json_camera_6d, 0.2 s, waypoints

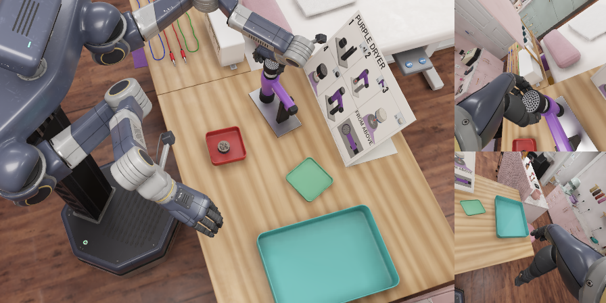R -76 141 1096, -1 41 91, 94 32 -13, 96, tips 15 -12 123, 21 106 124, 4 106 125, -13 107 122, -28 104 102. L 144 -278 1471, -2 41 91, 49 80 -35, 52, tips 15 -13 124, 21 -80 125, 4 -80 125, -12 -73 121, -28 -76 109. Base. Camera 1450, 1 -41 -91
{"right": {"position": [-0.076, 0.141, 1.096], "rotation": [0.343, -0.856, 0.388, 0.939, 0.319, -0.128], "gripper": 0.096, "thumb": [0.015, -0.012, 0.123], "index": [0.021, 0.106, 0.124], "middle": [0.004, 0.106, 0.125], "ring": [-0.013, 0.107, 0.122], "little": [-0.028, 0.104, 0.102]}, "left": {"position": [0.144, -0.278, 1.471], "rotation": [0.869, -0.445, 0.216, 0.494, 0.797, -0.347], "gripper": 0.052, "thumb": [0.015, -0.013, 0.124], "index": [0.021, -0.080, 0.125], "middle": [0.004, -0.080, 0.125], "ring": [-0.012, -0.073, 0.121], "little": [-0.028, -0.076, 0.109]}, "base": [0.000, 0.000, 0.000]}

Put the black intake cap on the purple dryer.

{"right": {"position": [-0.076, 0.141, 1.096], "rotation": [0.343, -0.856, 0.387, 0.939, 0.318, -0.129], "gripper": 0.096, "thumb": [0.015, -0.012, 0.123], "index": [0.021, 0.106, 0.124], "middle": [0.004, 0.106, 0.125], "ring": [-0.013, 0.107, 0.122], "little": [-0.028, 0.104, 0.102]}, "left": {"position": [0.146, -0.278, 1.477], "rotation": [0.861, -0.459, 0.218, 0.508, 0.788, -0.348], "gripper": 0.037, "thumb": [0.016, -0.025, 0.123], "index": [0.021, -0.072, 0.124], "middle": [0.005, -0.076, 0.124], "ring": [-0.012, -0.073, 0.121], "little": [-0.028, -0.076, 0.109]}, "base": [0.000, 0.000, 0.000]}
